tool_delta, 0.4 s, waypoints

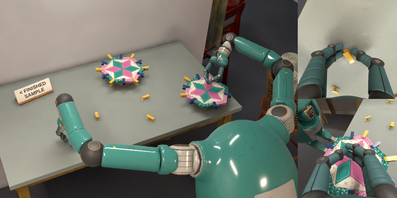R 353 1247 1537, -45 57 -69, -78 14 62, 0, tips 0 -6 144, 12 2 146, -12 2 146. L -287 1365 1221, 0 100 0, -94 0 34, 20, tips 0 19 145, 12 -18 147, -12 -18 146. Base. Camera 2182, 3 67 74, 100 -5 0

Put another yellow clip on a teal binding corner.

Rt500500500i500500500m500500500 L500500501500500500488t500494500i500508500m500507500 B500500500
